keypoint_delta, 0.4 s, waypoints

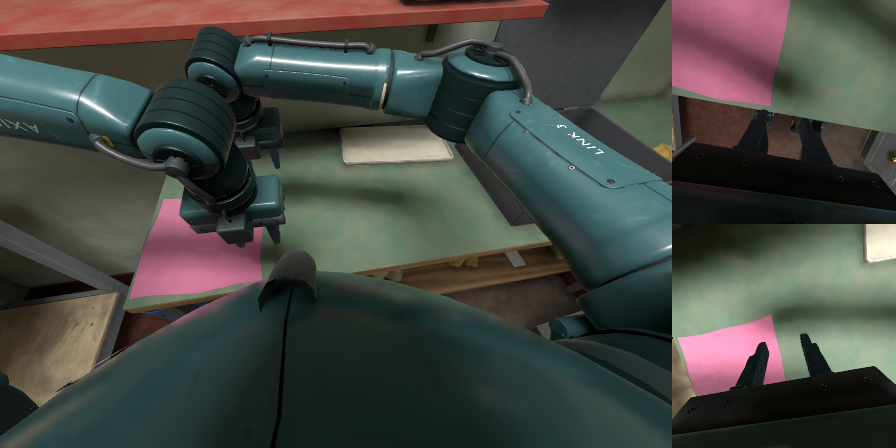R -149 331 383, -3 96 28, 99 0 14, 45. L -124 328 205, -2 99 13, 99 0 14, 45. Base. Head -8 55. Camera 459, 0 82 57, 100 0 0

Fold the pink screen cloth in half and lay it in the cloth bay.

R500500500 L500500499500500501500500501 B497553500 E499500
